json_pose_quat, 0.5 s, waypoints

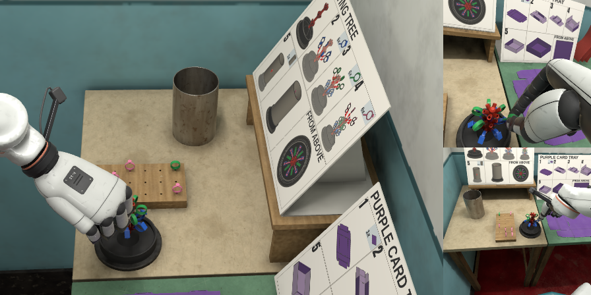R 515 -107 126, 28 11 -95, 45 -89 3, 0, tips 21 58 177, 23 75 178, 9 64 90, -14 61 80, -31 59 73. Base. Camera 134 -906 1157, 44 57 -69, 83 -56 6
{"arm": {"position": [0.515, -0.107, 0.126], "rotation": [0.022, -0.961, -0.232, -0.150], "gripper": 0.000, "thumb": [0.021, 0.058, 0.177], "index": [0.023, 0.075, 0.178], "middle": [0.009, 0.064, 0.090], "ring": [-0.014, 0.061, 0.080], "little": [-0.031, 0.059, 0.073]}, "base": [0.000, 0.000, 0.000]}

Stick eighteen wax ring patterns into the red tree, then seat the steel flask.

{"arm": {"position": [0.516, -0.107, 0.125], "rotation": [0.023, -0.961, -0.232, -0.151], "gripper": 0.001, "thumb": [0.022, 0.062, 0.175], "index": [0.023, 0.072, 0.177], "middle": [0.009, 0.063, 0.096], "ring": [-0.014, 0.059, 0.085], "little": [-0.030, 0.057, 0.077]}}
